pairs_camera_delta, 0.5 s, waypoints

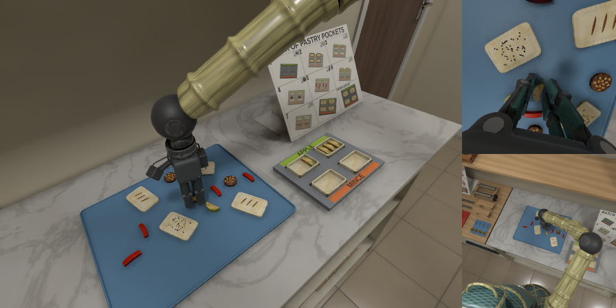R -98 104 610, 5 76 65, -36 -60 72, 24. Base. Camera 499, -6 -76 -65

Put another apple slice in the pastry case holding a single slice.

position x=+7 y=+0 z=+4 rotation rx=+0.0 ry=+0.0 rz=+0.0 | base forward=+0 left=+0 turn_left=+0.0
